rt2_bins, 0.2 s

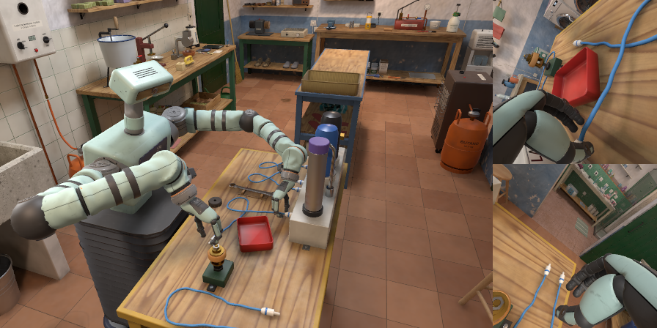R 472 -317 1073, 0 0 -100, 97 -26 0, 23, tips 13 22 104, 18 57 105, 3 57 105. L 590 39 905, 22 -10 -97, 43 90 0, 23, tips 13 -21 104, 20 -57 105, 5 -57 105. Base. Camera 772 -902 1662, -27 82 -50, 95 31 -2

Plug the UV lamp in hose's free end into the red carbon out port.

0 128 128 128 128 128 128 184 128 128 128 128 128 128 128 128 128 126 128 139 128 128 128 184 128 128 128 128 128 128 128 128 128 128 128 128
